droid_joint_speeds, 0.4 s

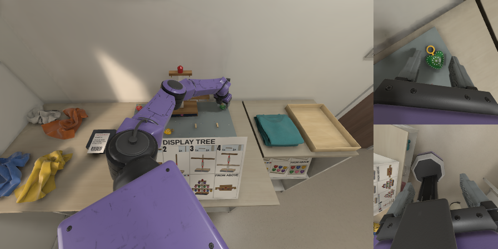R joints 170 35 35 119 -8 -91 72, 385 -177 391, 0 0 -100, 0 -100 0, 94. L joints 74 50 83 47 73 53 6, 665 524 50, 40 13 -91, 32 -95 0, 56. Torso joints 800. Base. Head 57 52. Camera 91 64 709, 34 52 -78, 84 -54 0

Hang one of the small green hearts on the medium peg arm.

[0.00, 0.00, 0.00, 0.00, 0.00, 0.00, 0.00, 0.00, -0.08, -0.12, 0.04, -0.22, 0.10, -0.05, -0.13, 0.40, 0.000, 0.000, 0.000, 0.000, 0.00, 0.00]
